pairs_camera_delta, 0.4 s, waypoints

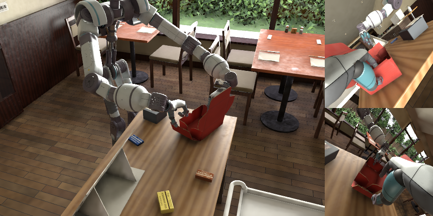R 104 63 1647, 29 75 60, 67 -60 43, 45, tips 21 13 152, 21 103 153, 9 55 93. L 321 26 1895, -18 97 15, 64 0 76, 1, tips 24 -47 150, 28 -80 154, 9 -56 78. Base. Camera 1111, -1 -84 -54

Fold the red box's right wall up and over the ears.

R: position x=-58 y=+65 z=-44 rotation rx=-4.8 ry=-3.5 rz=+3.3 grip=+1 thumb thumb_x=+1 thumb_y=-1 thumb_z=+0 index index_x=+0 index_y=-1 index_z=-1 middle middle_x=+0 middle_y=+0 middle_z=+0 | L: position x=-3 y=+13 z=+8 rotation rx=+0.7 ry=+1.1 rz=+0.0 grip=-1 thumb thumb_x=+2 thumb_y=-25 thumb_z=-11 index index_x=+1 index_y=+33 index_z=-14 middle middle_x=+0 middle_y=+1 middle_z=+1 | base forward=+0 left=+0 turn_left=+0.0
